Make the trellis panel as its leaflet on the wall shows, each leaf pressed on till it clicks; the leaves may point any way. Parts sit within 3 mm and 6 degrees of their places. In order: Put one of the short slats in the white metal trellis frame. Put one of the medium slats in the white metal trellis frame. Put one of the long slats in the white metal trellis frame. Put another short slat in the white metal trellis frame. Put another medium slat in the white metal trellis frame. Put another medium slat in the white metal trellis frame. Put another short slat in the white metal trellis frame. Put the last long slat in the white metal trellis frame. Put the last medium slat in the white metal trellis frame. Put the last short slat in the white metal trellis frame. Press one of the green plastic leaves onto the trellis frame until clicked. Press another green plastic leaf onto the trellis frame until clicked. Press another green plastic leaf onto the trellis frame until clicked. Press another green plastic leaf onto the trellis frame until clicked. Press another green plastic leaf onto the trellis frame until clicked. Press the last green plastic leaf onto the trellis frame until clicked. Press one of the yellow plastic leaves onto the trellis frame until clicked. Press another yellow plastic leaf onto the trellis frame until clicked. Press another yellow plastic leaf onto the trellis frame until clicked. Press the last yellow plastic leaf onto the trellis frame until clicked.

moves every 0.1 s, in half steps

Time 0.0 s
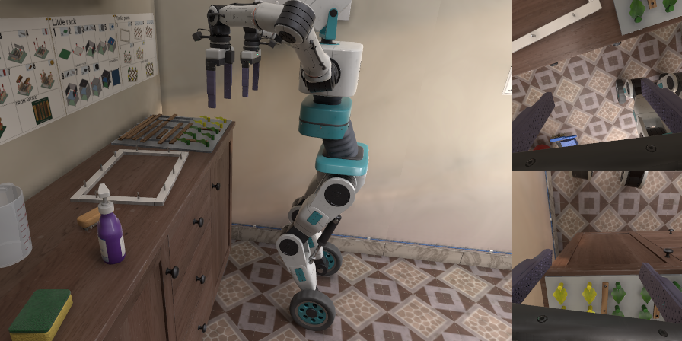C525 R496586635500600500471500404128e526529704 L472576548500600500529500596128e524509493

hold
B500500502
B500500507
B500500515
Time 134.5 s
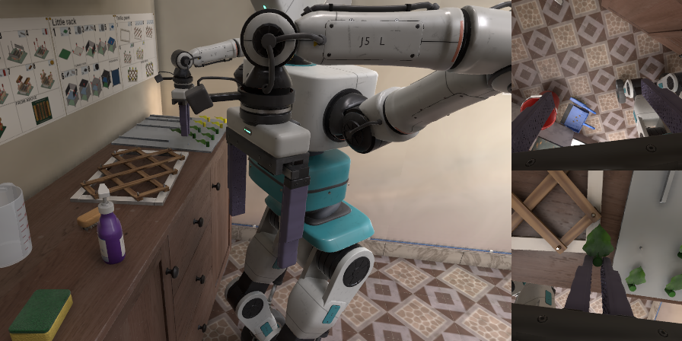C525 R438612563500600501511499599013e502533599 L503576357500600500450500587128e578508358

R499496393498496501500
R499496393498496501500
R500498394499496498500
R500500394499496498500
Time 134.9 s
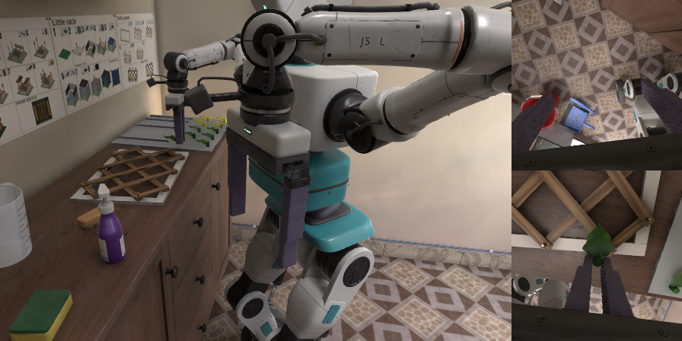C525 R437611540500600501508499600013e483538599 L503576358500600500450500587128e578509358

R500502394498496501500
R500504394498496501500
R502506394
R500506394499496498500
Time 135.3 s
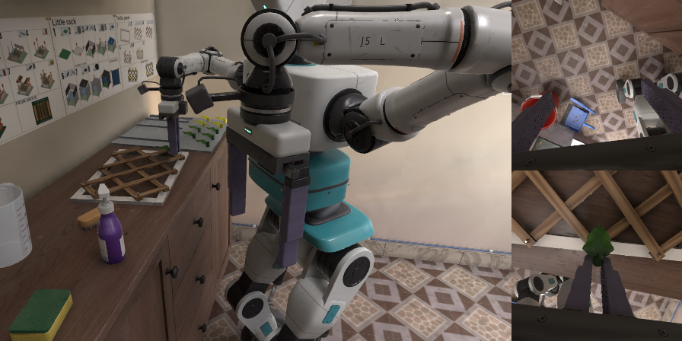C525 R437611517500600501506499600013e455551589 L503576358500600500450500587128e578508358

R500506394
R500504399498496501500e410552400
R501504407
R501502429
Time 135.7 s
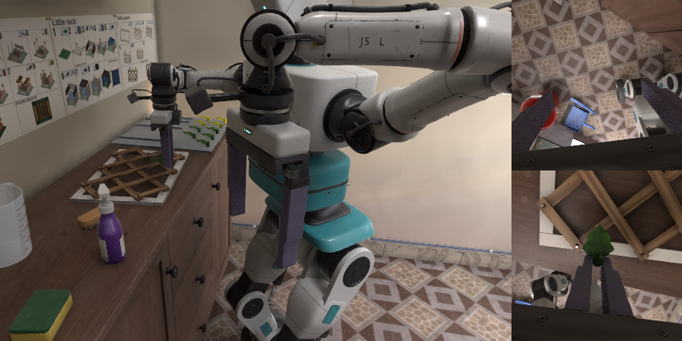C525 R437612495500600500503500600013e435563568 L503576358500600500450500587128e578509358

R501502453
R500502476
R500502491e496490495
R499500498e500492504
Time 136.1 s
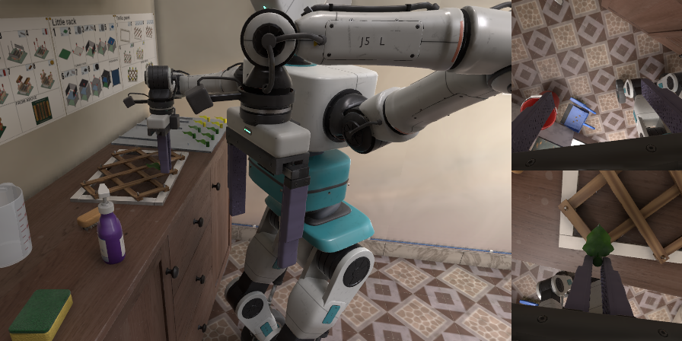C525 R437613489500600500503500600013e431565561 L503576358500600500450500587128e578509358

Re501496502
hold
hold
R500512500
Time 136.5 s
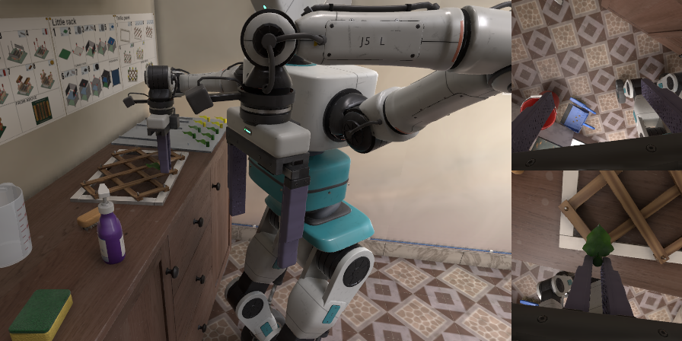C525 R437613489500600500503500600013e431564561 L503576358500600500450500587128e578509358

R500524500
R501532502
R500534500
R498534501
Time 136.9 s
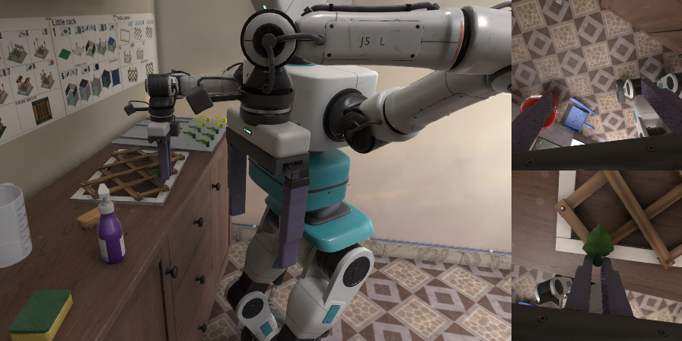C525 R437619489500600500503500600013e432566562 L503576358500600500450500587128e578509358

R500530500
R500526500
R500520500
R500518500
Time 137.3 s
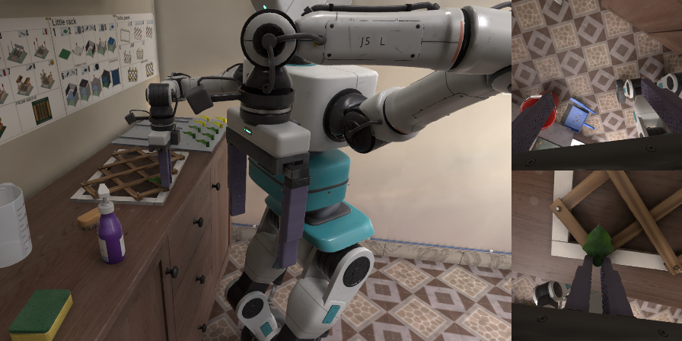C525 R437624489500600500503500600013e433568563 L503576358500600500450500587128e578509358

R500518500
R500524500
R502526499
R502526499
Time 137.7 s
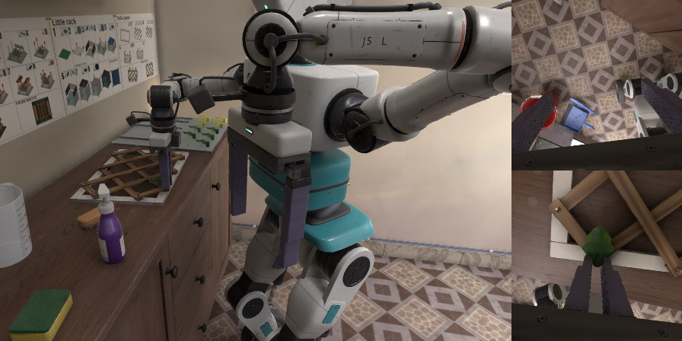C525 R437626489499600500503500600013e433569563 L503576358500600500450500587128e578508358

R500518500
R500502500
R500486500
R502484499
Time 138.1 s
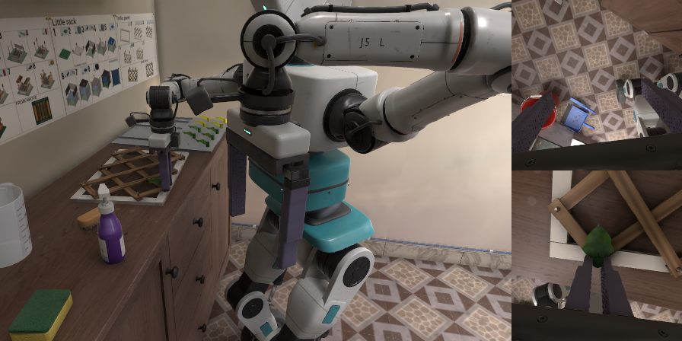C525 R437626489500600500503500600013e433569563 L502576357500600500450500587128e578509358

hold
R500486500
hold
hold
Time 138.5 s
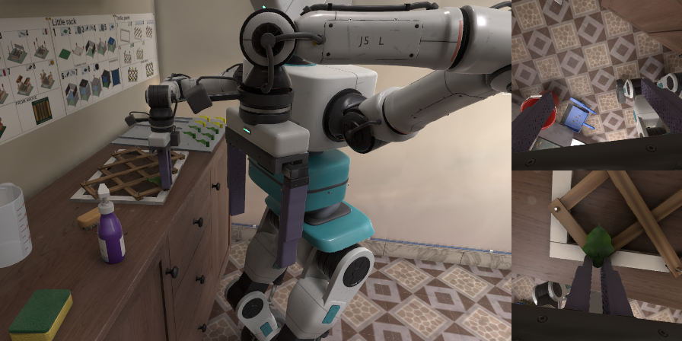C525 R437625489501600500503500600013e433569563 L502575358500600500450500587128e578509358

R499496498
R499502498501500502510
hold
R500498500
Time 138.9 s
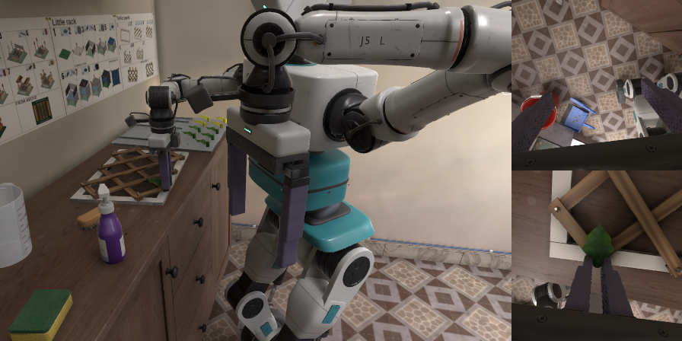C525 R437626489500600500503500600020e433569563 L503575358500600500450500587128e578508358

hold
hold
hold
hold
R503482501
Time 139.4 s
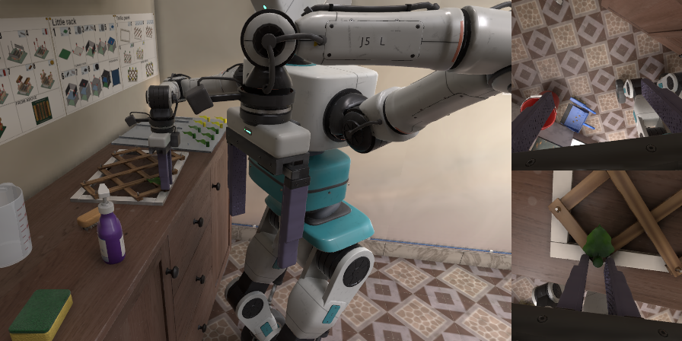C525 R437626489500600500503500600023e433569563 L503576358500600500450500587128e578509358

R502460504
R500438520
R500428544
R501446574500502500500
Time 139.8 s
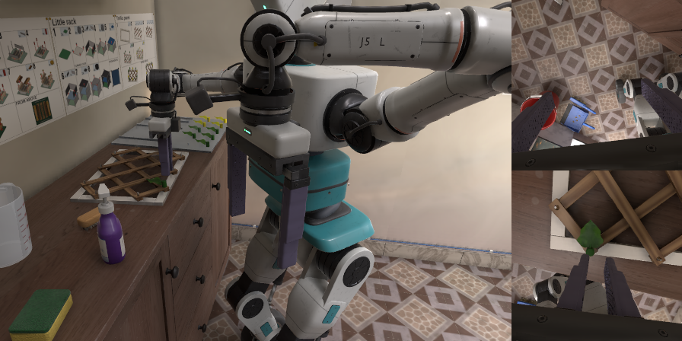C525 R437614493500600500503500600023e434563566 L503576357500600500450500587128e578509358

R503472598
R504486610499502498500
R503492613501504497500
R503494611502504499500
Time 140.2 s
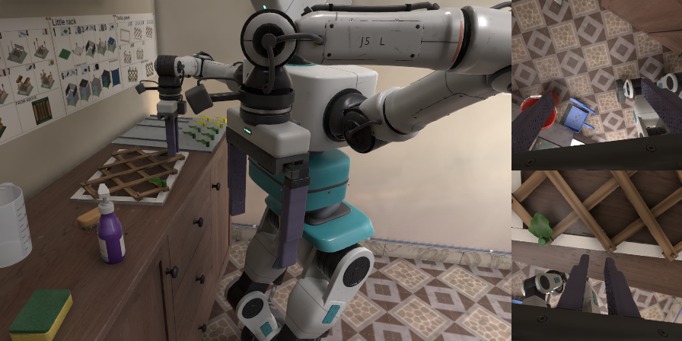C525 R438609516500600499505501600023e455551589 L503576358500600500450500587128e578509358

R503496611e639434568
R503496613500504500500e640446546
R502496614e632458528
R502498614502504499500e619466516
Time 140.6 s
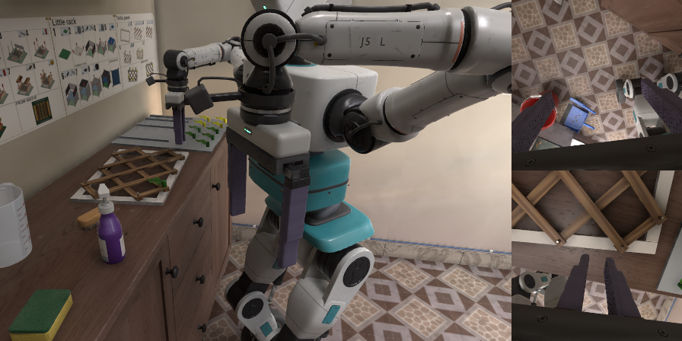C525 R439608537500600499508501600023e485538600 L503576358500600500450500587128e578509358

R502500614502504499500e606476506
R503500613503504501500e591484498
R503502611503504501500e574490494
R503508611e560492492
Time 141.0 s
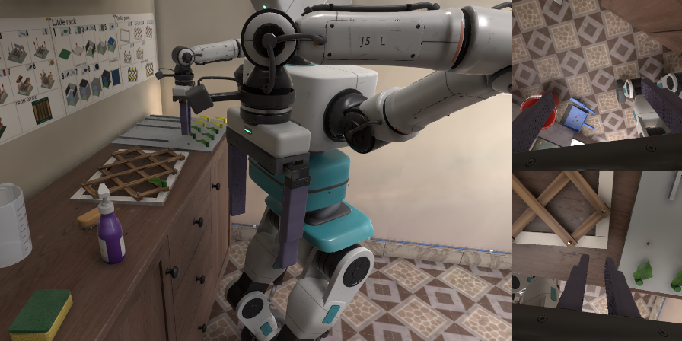C525 R440609565500600500511500599023e506535599 L503576358500600500450500587128e578509358

R501514612502502499500e550498495
R501516612500504500500e535504495
R502518609e525506497
R503522607503502501500e514506498
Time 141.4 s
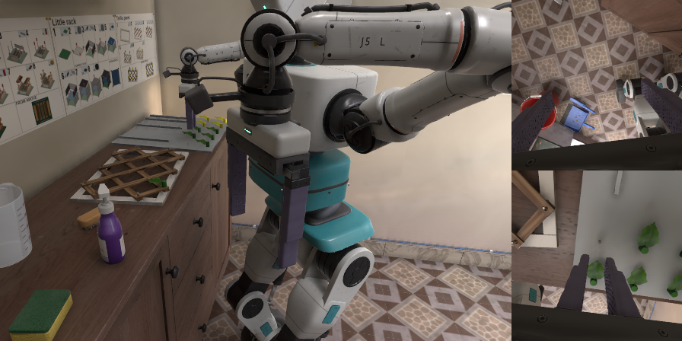C525 R440612589500600499513501599023e514535598 L503576358500600500450500587128e578509358

R503522598503502501500e504508500
R502516576503502501500e503508501
R499510551
R499506527
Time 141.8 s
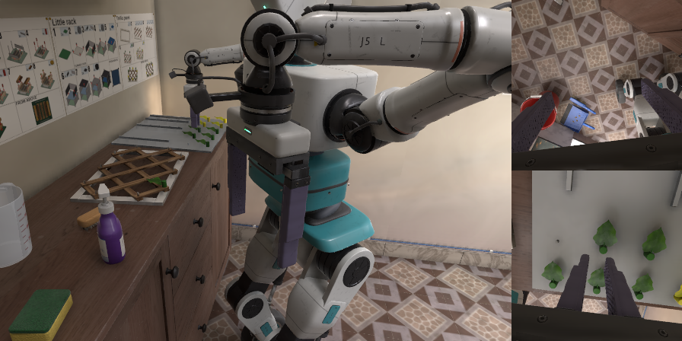C525 R441616606500600499514501599023e515537598 L503576358500600500450500587128e578509358

R500502509
hold
R500500500
hold
hold
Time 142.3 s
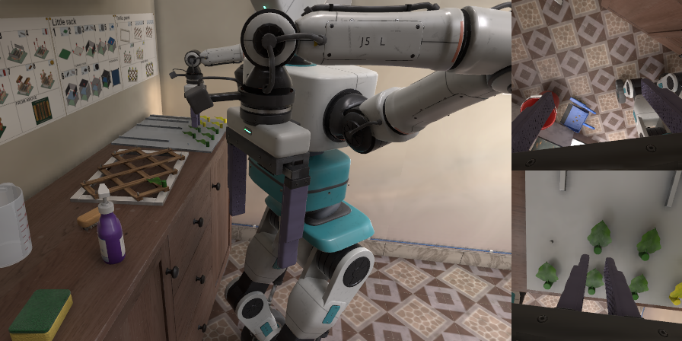C525 R441616607500600500514500599023e515537598 L503576358500600500450500587128e578509358

R498512501
R498526501
R498534501
R500536500
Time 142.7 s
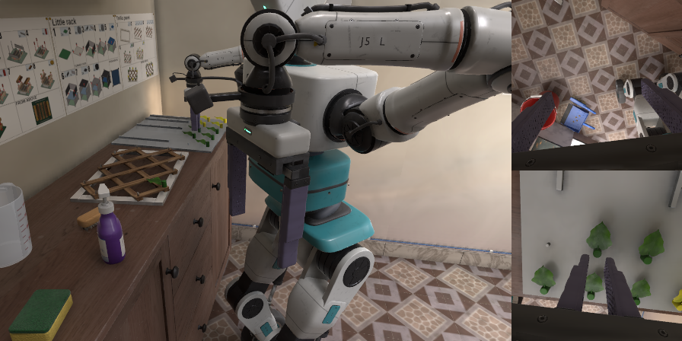C525 R441620607500600500514500599023e514538599 L503576358500600500450500587128e578509358

R500534500
R500530500
R500524500
R500518500e495512503
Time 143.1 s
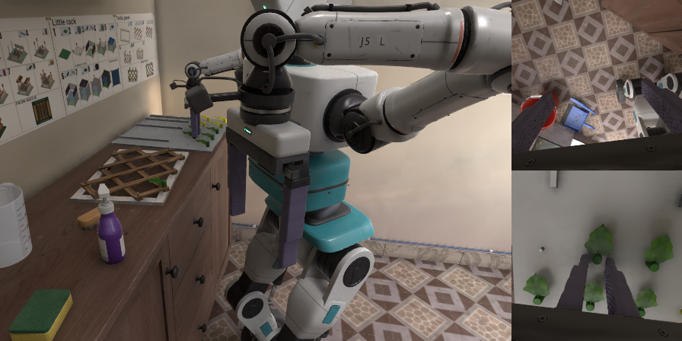C525 R441627607500600500514500599023e513539599 L503576358500600500450500587128e578509358

hold
R500502500
hold
R500500500500500500477
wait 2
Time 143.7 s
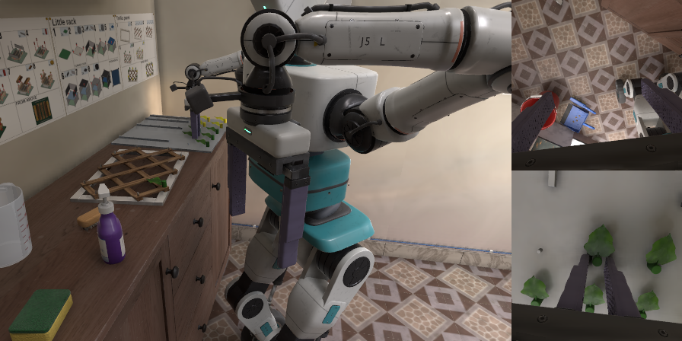C525 R441629607500600500514500599023e513540599 L503576358500600500450500587128e578509358

hold
hold
hold
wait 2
R500482500
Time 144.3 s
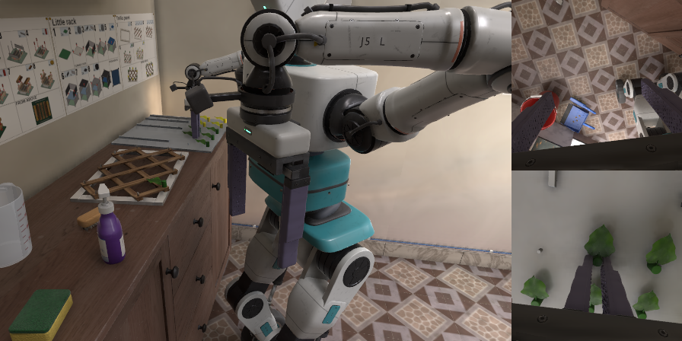C525 R441629607500600500514500599013e513540599 L503576358500600500450500587128e578509358

R499462498
R497434493
R492418482e505482496
R477428455499498498500e487484500
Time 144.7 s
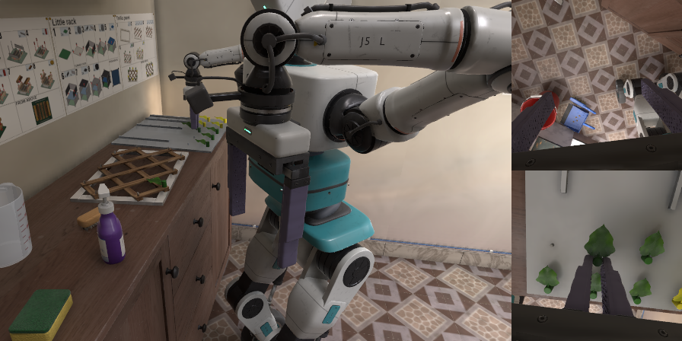C525 R440616606499600500514500599013e514537599 L503576358500600500450500587128e578509358

R462450427e467490504
R452474410500498500500e448496506
R450488406500498500500e442502507
R449494404e430508506
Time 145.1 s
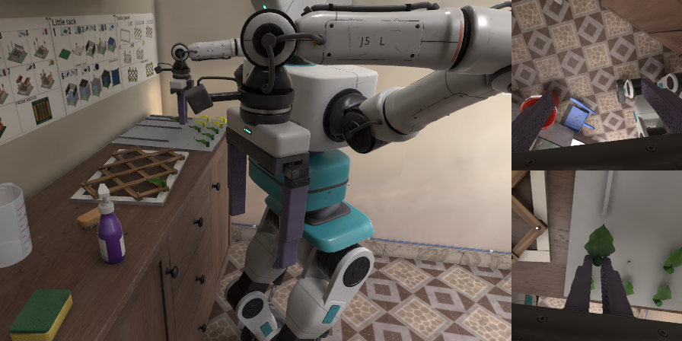C525 R430608588500600501513499599013e504535600 L503576357500600500450500587128e578509358

R449496404498496501500
R449496404
R449496404498496501500
R448498405
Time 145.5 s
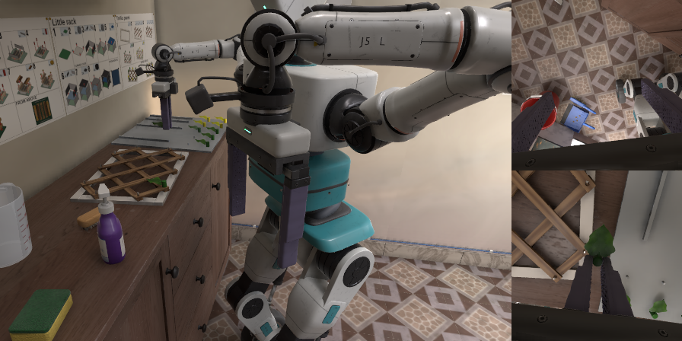C525 R420607570500600500511500599013e487538600 L503576358500600500450500587128e578509358

R448498407500498500500
R450498406500496500500
R449500404
R449502404499498503500
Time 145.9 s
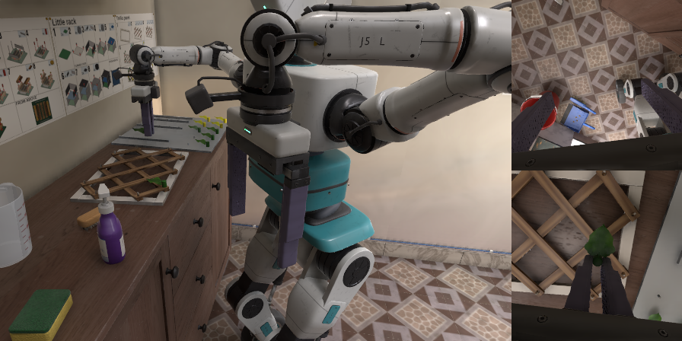C525 R408607547501600500508500600013e465546594 L503576358500600500450500587128e578509358

R449502404499496503500
R449504404500496500500
R448506405500496500500e415542429
R448506405
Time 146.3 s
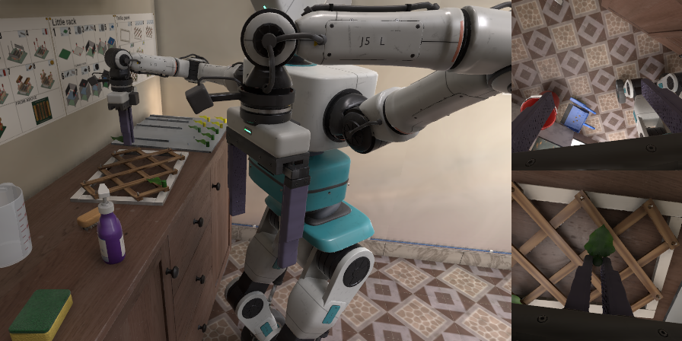C525 R396608526501600500505500600013e445556581 L503576358500600500450500587128e578509358

R450506406499498503500
R452510405
R450512406499498503500
R450512411501496502500
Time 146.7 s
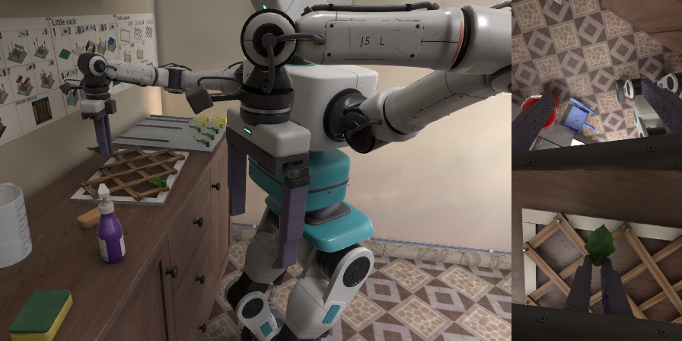C525 R385610505501600500504500600013e431562562 L503576358500600500450500587128e578509358

R455510417
R465508434
R475506456
R486504478
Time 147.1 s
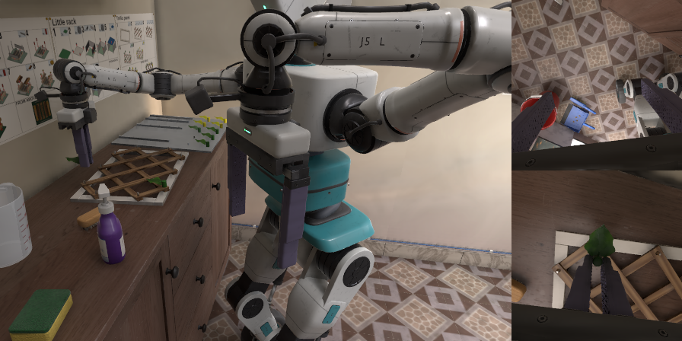C525 R378612491501600501503499600013e424563546 L503576357500600500450500587128e578509358

hold
R499500498
R500500500
hold
hold
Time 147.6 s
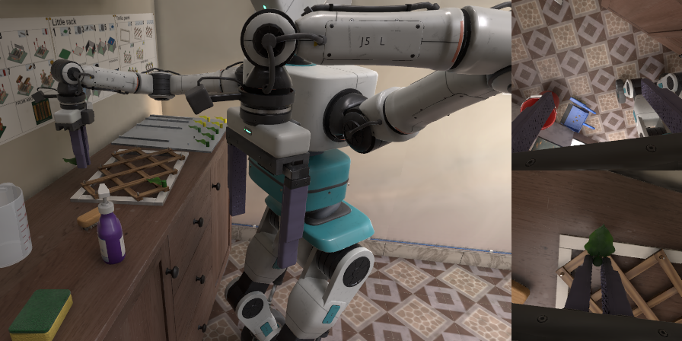C525 R377612490500600500503500600013e424563545 L503576358500600500450500587128e578509358

R500512500
R500524500
R500534500
R500538500
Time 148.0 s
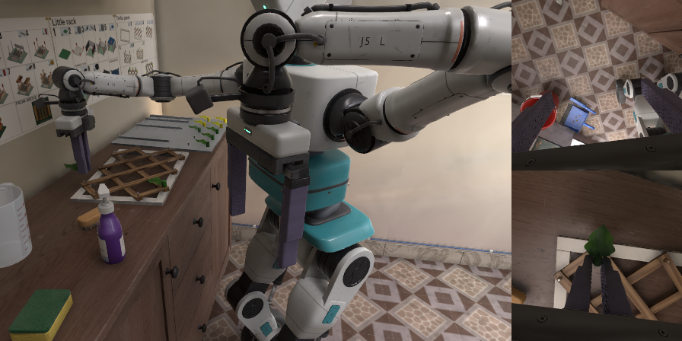C525 R377617490500600500503500600013e424565546 L503576358500600500450500587128e578509358

R500538500
R500532500
R500528500
R500522500
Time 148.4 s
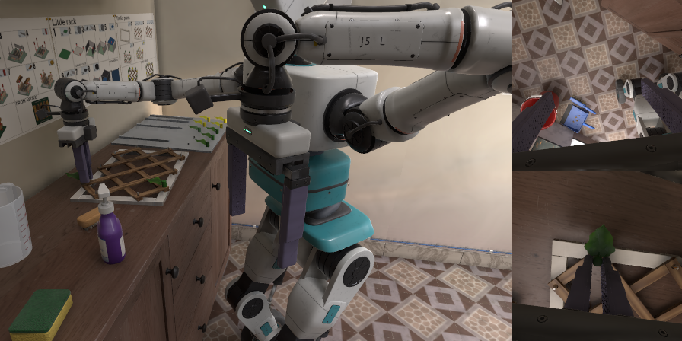C525 R377624490500600500503500600013e425567546 L503576358500600500450500587128e578509358

R500520500
R500518500
R500524500
R500528500
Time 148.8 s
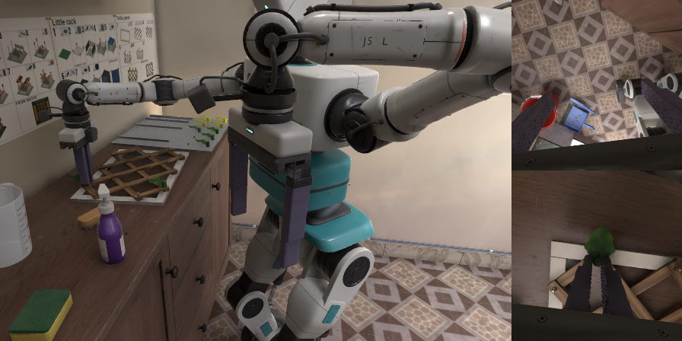C525 R377625490499600500503500600013e425568547 L503576358500600500450500587128e578508358

hold
R502522499
R502504499
R502490499
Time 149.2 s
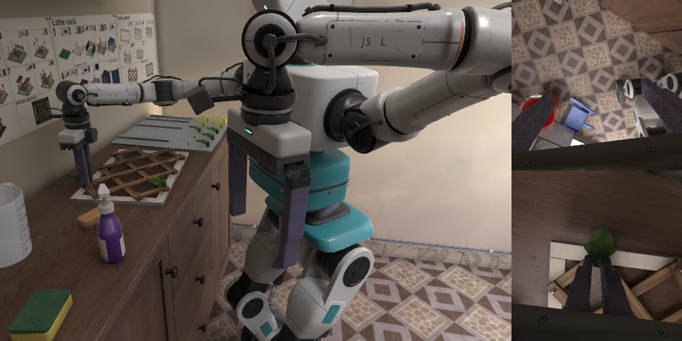C525 R377626490499600500503500600013e425568547 L503576358500600500450500587128e578509358

R502486499
hold
hold
hold
R502494499
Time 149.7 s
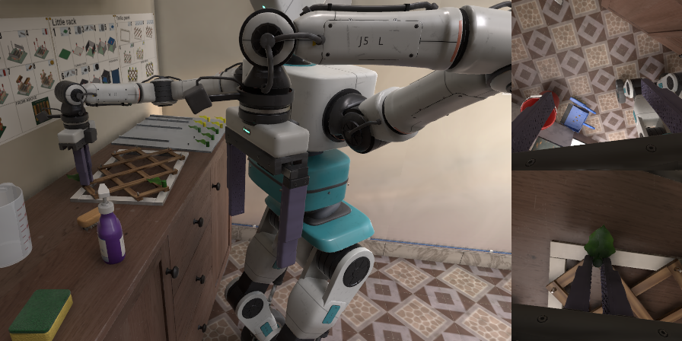C525 R377626490500600500503500600013e425568546 L502576358500600500450500587128e578509358

R502500499498500501510
hold
hold
hold
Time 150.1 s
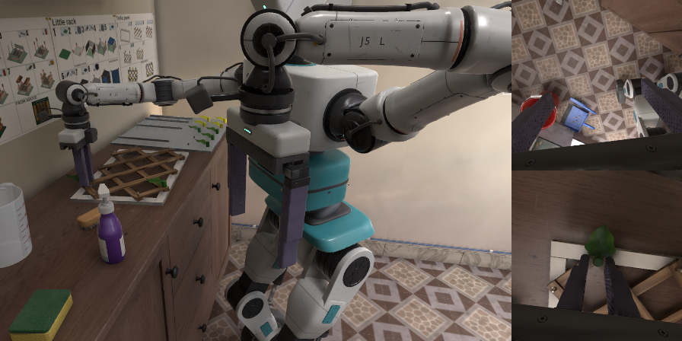C525 R377625490500600500503500600023e425568547 L503576357500600500450500587128e578508358

hold
hold
R498484501
R502462504
R508440518
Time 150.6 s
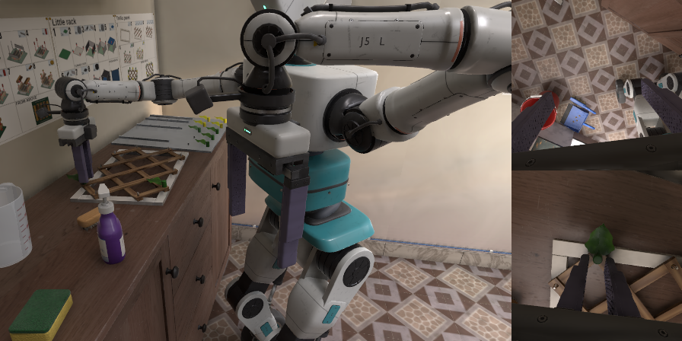C525 R377622490500600500503500600023e425567547 L503576358500600500450500587128e578509358

R518432540
R531446567
R541470589502502499500
R545486598
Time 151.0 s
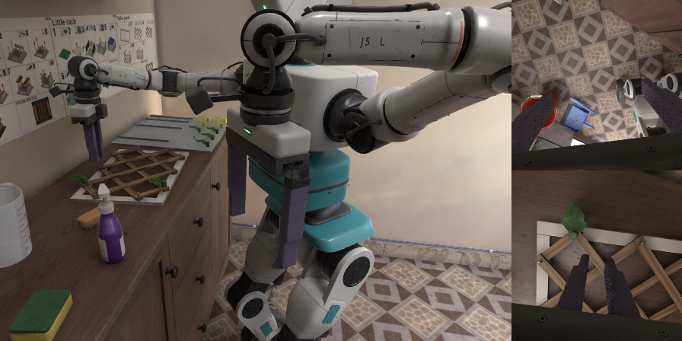C525 R383610504499600500503500600023e430562560 L503576358500600500450500587128e578509358

R548494599499502498500
R549496601499502498500
R549496601501502497500
R548496599501502497500
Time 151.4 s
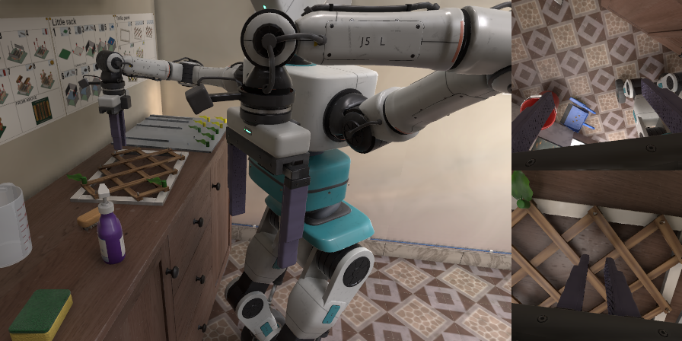C525 R392609523499600500505500600023e444557580 L503576358500600500450500587128e578509358

R548496599
R547496602499502498500
R547498602499504498500
R546498600e593456543
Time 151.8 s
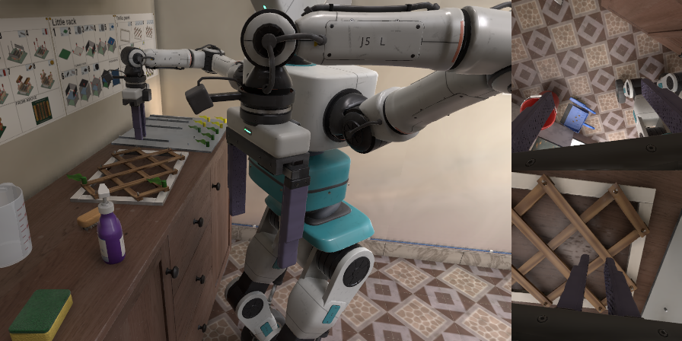C525 R404608547500600500507501600023e464546594 L503576358500600500450500587128e578509358

R548500599502502499500
R548500599502504499500
R548500599
R546502600500502500500
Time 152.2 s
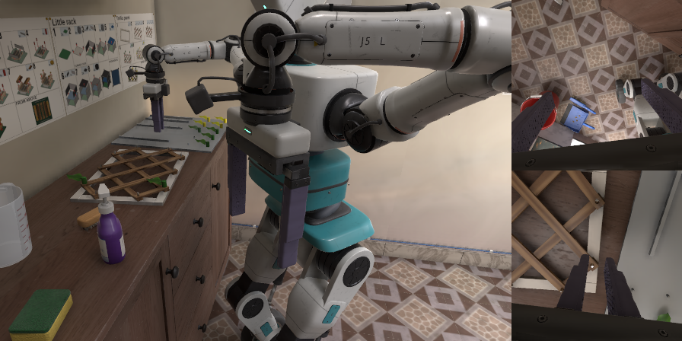C525 R414608566500600500509500600023e484538599 L503576358500600500450500587128e578508358

R544504601500502500500e578480506
R546506600500504500500e570492503
R548508599
R546512600502502499500
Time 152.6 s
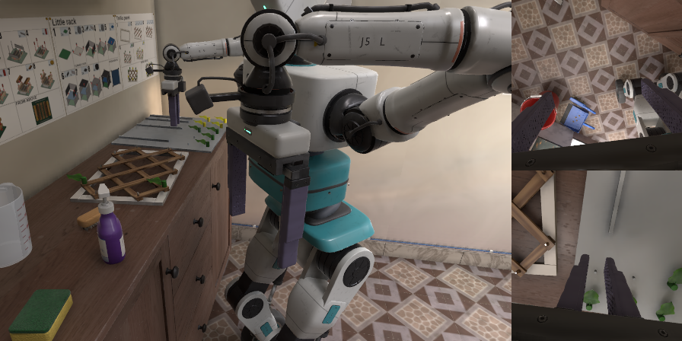C525 R425610590499600499511501599023e500534600 L503576358500600500450500587128e578509358

R545514598502502499500
R545514598
R545516598502502499500e534508498
R546518595e524514500
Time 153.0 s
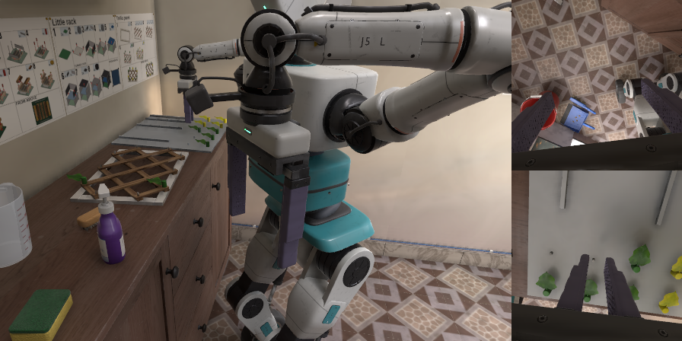C525 R434612609500600500512500599023e509534599 L503576358500600500450500587128e578509358

R541516589500502500500e520512500
R532512569e509506500
R522510547502502499500e504506500
R512506525
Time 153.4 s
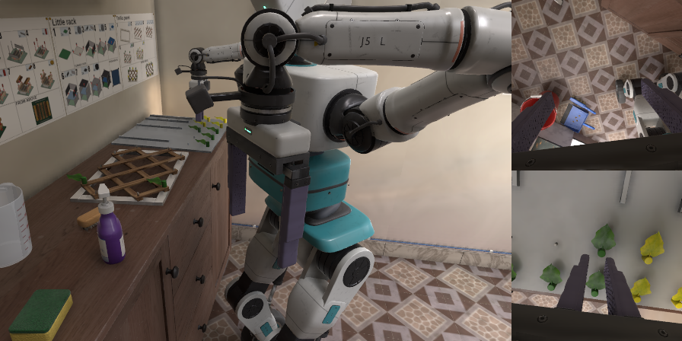C525 R443616627500600499513501599023e512537599 L503576358500600500450500587128e578509358

R504502509
hold
hold
hold
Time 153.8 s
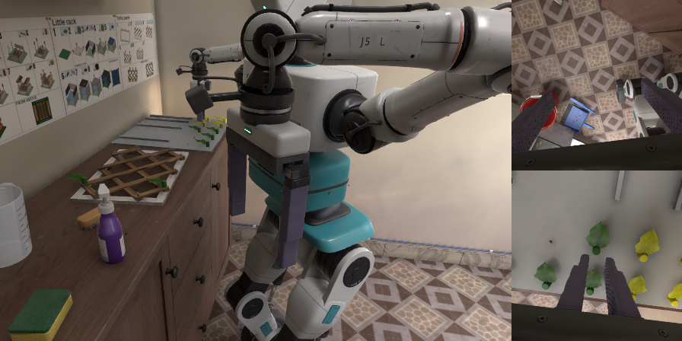C525 R443616628500600500513500599023e512537599 L503576358500600500450500587128e578509358

hold
R499512498
R501524497
R501534497
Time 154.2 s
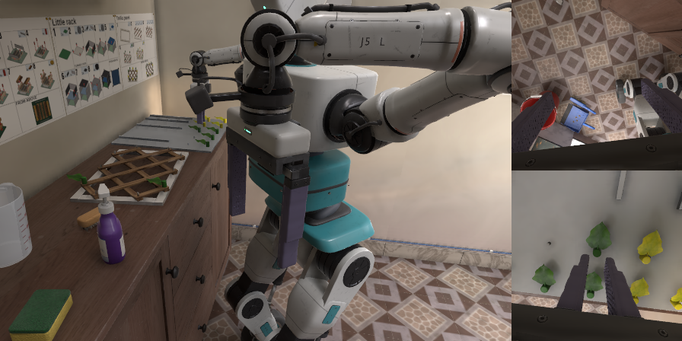C525 R444620628500600500513500599023e512537599 L503576358500600500450500587128e578509358

R499538498500502500500
R499534498
R500528500
R501524502
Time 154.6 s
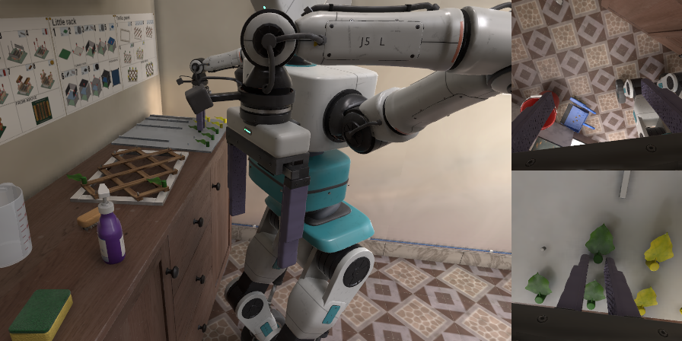C525 R444627627500600500514500599023e510539600 L503576358500600500450500587128e578509358

R500518500
R500510500
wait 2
R500500500500500500477
hold
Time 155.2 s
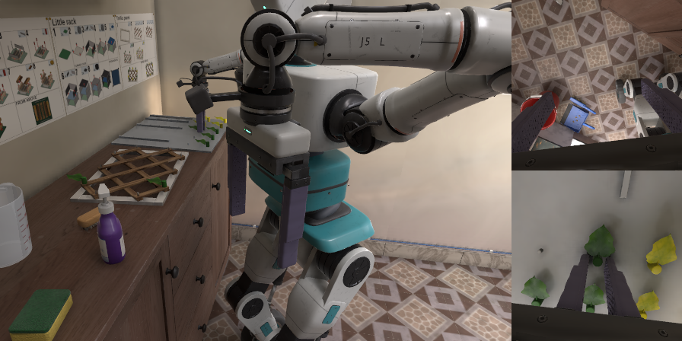C525 R443629628500600500514500599023e510540600 L503576358500600500450500587128e578509358

hold
hold
hold
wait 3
R500482500
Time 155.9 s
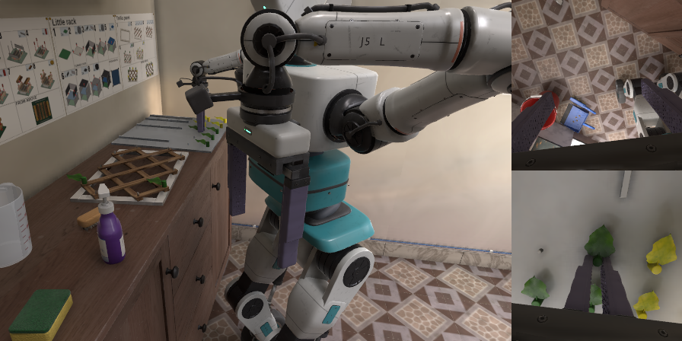C525 R444629628500600500514500599013e510540600 L503576358500600500450500587128e578509358

R499460498e510494498
R498432490500498500500
R493418479
R483430448500494500500
